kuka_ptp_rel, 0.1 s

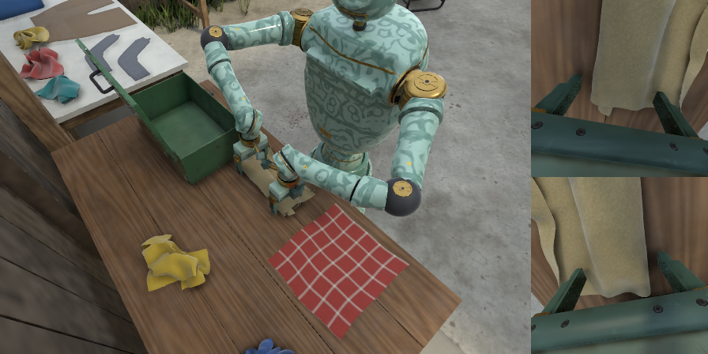R joints 109 20 -117 104 -111 77 -28, 457 -71 27, 0 0 -100, 100 -2 0, 100. L joints 89 34 -92 107 109 -102 15, 464 129 26, -1 1 -100, -100 1 1, 100. Torso joints 254. Base. Camera 826 497 863, -36 -47 -81, -78 62 -2

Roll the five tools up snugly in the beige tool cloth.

R: PTP_REL {A1 -0.44, A2 -0.14, A3 -0.16, A4 -0.34, A5 -0.26, A6 -0.28, A7 0.06}
L: PTP_REL {A1 -0.46, A2 -0.13, A3 -0.02, A4 -0.42, A5 -0.55, A6 0.30, A7 -0.36}
L: GRIP(100.3)
